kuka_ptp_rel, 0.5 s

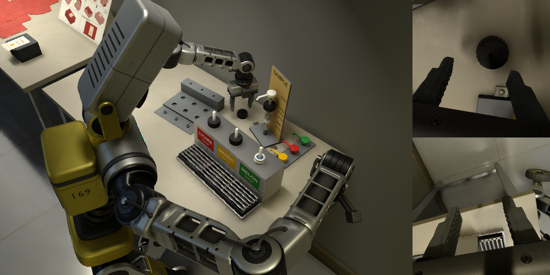R joints 124 60 -121 96 -74 88 -76, 449 -340 244, 0 0 -100, -96 -29 0, 50. L joints 86 32 -105 49 99 -75 -80, 582 301 65, -1 0 -100, 99 -13 -1, 64. Torso joints 402. Base. Camera -2 -694 1062, 28 64 -72, 92 -40 0

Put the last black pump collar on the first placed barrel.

R: PTP_REL {A1 -0.04, A2 -0.05, A3 0.00, A4 -0.07, A5 0.01, A6 -0.01, A7 -0.02}
L: PTP_REL {A1 -2.34, A2 -4.38, A3 0.81, A4 -9.81, A5 0.70, A6 -0.25, A7 -2.76}
